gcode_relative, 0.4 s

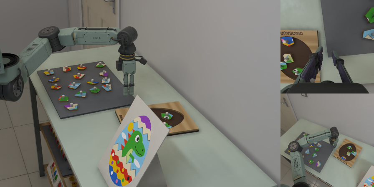R 736 28 905, 0 -1 -100, 12 99 -1, 28. Base. Camera 126 -1505 1766, 35 81 -47, 92 -39 2

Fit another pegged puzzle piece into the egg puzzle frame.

G91 G1 X-17.9 Y93.5 Z-0.2 A0.3 B0.2 C7.4 S28.0
